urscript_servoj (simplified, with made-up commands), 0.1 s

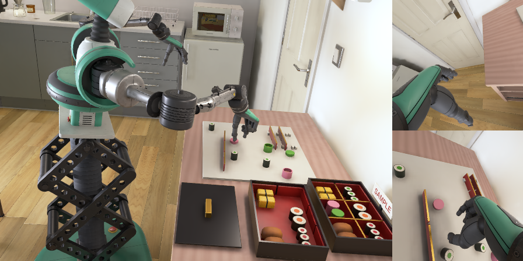R joints 94 63 -93 105 77 -54 20, 534 -220 73, -8 -4 -100, 89 44 -9, 29, tips 15 16 124, 15 77 125, 6 43 74, -10 40 66, -22 39 59. L joints 65 96 -42 132 75 -76 50, 423 339 211, 0 0 -100, -98 -18 0, 96, tips 15 12 123, 21 -106 124, 4 -106 125, -13 -107 122, -28 -104 102. Torso joints 250. Base. Camera -73 -1354 689, 32 85 -43, 95 -32 7
right: servoj([1.6350, 1.1039, -1.6252, 1.8390, 1.3377, -0.9507, 0.3479])
right: rq_move(179)
right: set_thumb([0.015, 0.016, 0.124])
right: set_index([0.015, 0.077, 0.125])
right: set_middle([0.006, 0.043, 0.074])
right: set_ring([-0.010, 0.040, 0.066])
right: set_little([-0.022, 0.039, 0.059])
left: servoj([1.1323, 1.6672, -0.7329, 2.3044, 1.3066, -1.3182, 0.8769])
left: rq_move(0)
left: set_thumb([0.015, 0.012, 0.123])
left: set_index([0.021, -0.106, 0.124])
left: set_middle([0.004, -0.106, 0.125])
left: set_ring([-0.013, -0.107, 0.122])
left: set_little([-0.028, -0.104, 0.102])
set_torso([0.250])
set_base([0.000, 0.000, 0.0000])

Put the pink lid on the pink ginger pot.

right: servoj([1.5950, 1.0227, -1.6055, 1.8316, 1.3092, -0.8693, 0.3203])
right: rq_move(178)
right: set_little([-0.021, 0.039, 0.060])
set_base([0.000, 0.000, -0.0002])
